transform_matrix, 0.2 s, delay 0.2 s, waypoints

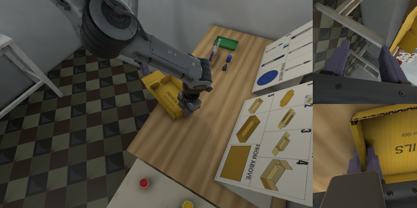R 453 -82 818, 0 0 -100, -91 42 0, 11. L 120 74 778, 62 -57 -54, 50 -24 83, 52. Base. Camera 530 -448 1445, -30 45 -84, 86 50 -4
right matrix: -0.420 -0.907 0.001 0.453 -0.907 0.420 0.001 -0.082 -0.001 0.000 -1.000 0.818; gripper: 0.011
left matrix: 0.600 0.503 0.622 0.120 0.788 -0.235 -0.570 0.074 -0.140 0.832 -0.537 0.778; gripper: 0.052
base: 0.000 0.000 0.000

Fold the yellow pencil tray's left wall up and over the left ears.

right matrix: -0.436 -0.900 -0.002 0.451 -0.900 0.436 -0.001 -0.083 0.002 0.001 -1.000 0.815; gripper: 0.009
left matrix: 0.597 0.515 0.615 0.148 0.792 -0.252 -0.557 0.067 -0.131 0.819 -0.558 0.768
